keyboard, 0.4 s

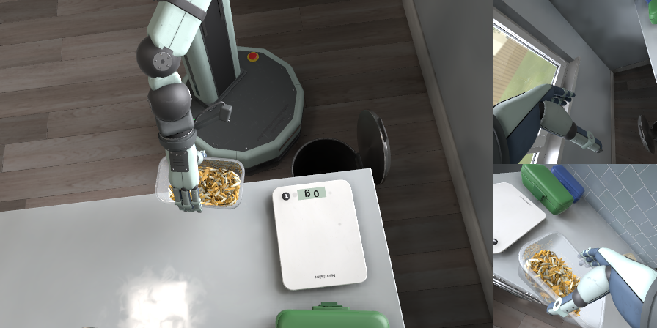R -155 849 308, 9 99 13, -8 13 -99, 81, tips 14 -10 103, 17 96 99, 3 91 105, -10 95 99. L 284 651 619, 0 100 0, -77 0 63, 81, tips 13 10 103, 18 -89 104, 3 -89 105, -11 -90 102. Camera 1893, -7 93 37, 100 8 0

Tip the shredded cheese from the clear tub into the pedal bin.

R> d45 f1 w55 i5 q14 l5 x5 thumb -1 0 0 index 2 0 0 L> s1
